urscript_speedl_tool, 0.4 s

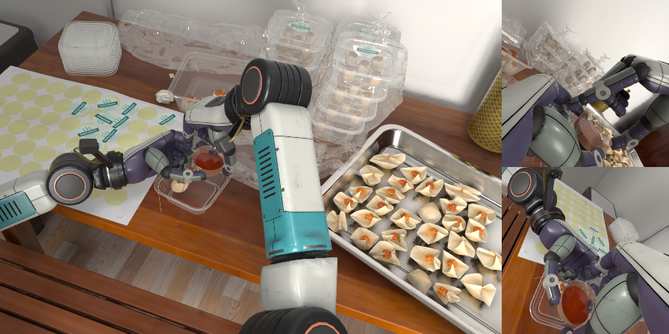R -34 577 529, 0 100 0, -77 0 64, 44, tips 15 4 122, 15 90 122, 7 36 86, -8 31 78, -18 32 70. L -36 594 529, 94 0 -33, -33 0 -94, 20, tips 14 -19 121, 14 -76 123, 7 -32 70, -8 -28 65, -17 -31 57. Camera 733, 5 75 66, 100 -7 0

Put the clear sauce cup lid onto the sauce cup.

speedl(in_tool([-0.002, 0.001, -0.085, 0.00, 0.00, 0.00]), a=5) # right
rq_move(133) # right
set_thumb([0.000, 0.000, 0.000]) # right
set_index([0.000, 0.000, 0.000]) # right
set_middle([0.000, 0.000, 0.000]) # right
set_ring([0.000, 0.000, 0.000]) # right
set_little([0.000, 0.000, 0.000]) # right
speedl(in_tool([0.000, 0.000, 0.000, 0.00, 0.00, 0.00]), a=5) # left
rq_move(242) # left
set_thumb([0.000, 0.000, 0.000]) # left
set_index([0.000, 0.000, 0.000]) # left
set_middle([0.000, 0.000, 0.000]) # left
set_ring([0.000, 0.000, 0.000]) # left
set_little([0.000, 0.000, 0.000]) # left
